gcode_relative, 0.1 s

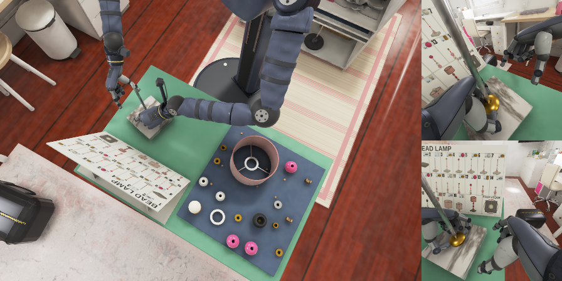R 571 -49 69, -13 56 -82, 97 23 0, 59, tips 15 -4 125, 15 97 125, 6 43 75, -10 41 66, -22 39 59. L 542 49 34, -7 -42 -91, -99 17 0, 26, tips 16 -19 106, 16 -75 108, 7 -45 63, -10 -43 56, -22 -42 51. Base. Camera 602 554 1081, -18 -24 -95, -80 60 0

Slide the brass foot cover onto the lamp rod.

T1 G91 G1 X0.0 Y0.0 Z0.0 A0.0 B0.0 C0.0 S59.2
T2 G91 G1 X-0.1 Y0.6 Z0.6 A0.0 B0.0 C0.0 S32.9
T2 M100 (thumb) -0.1 3.3 3.0
T2 M100 (index) -0.1 -2.7 3.0
T2 M100 (middle) 0.0 0.5 3.1
T2 M100 (ring) 0.1 0.2 2.2
T2 M100 (little) -0.4 1.0 2.6
